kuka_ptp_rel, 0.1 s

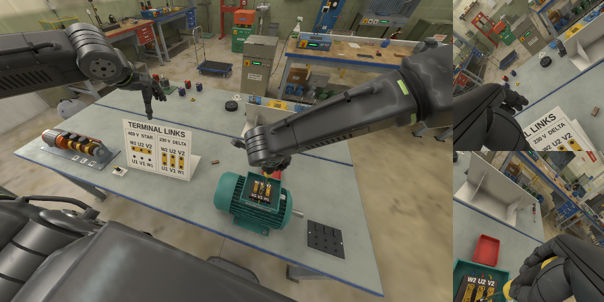R joints 126 3 -125 119 82 -73 136, 429 -11 399, -2 -4 -100, 90 -44 0, 19, tips 18 23 104, 19 52 105, 4 56 105, -10 47 100, -23 50 92. L joints 7 109 4 124 84 -64 53, 442 372 527, 0 0 -100, -98 -21 0, 81, tips 13 10 103, 18 -89 104, 3 -90 105, -11 -90 102, -24 -88 86. Torso joints 936. Base. Camera 125 30 802, 61 21 -77, 33 -94 0

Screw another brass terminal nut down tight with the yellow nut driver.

R: PTP_REL {A1 0.81, A2 2.46, A3 -0.45, A4 3.23, A5 -5.19, A6 3.62, A7 -4.73}
R: GRIP(3.9)
L: PTP_REL {A1 0.25, A2 -0.06, A3 -0.14, A4 0.14, A5 -0.04, A6 -0.10, A7 0.05}
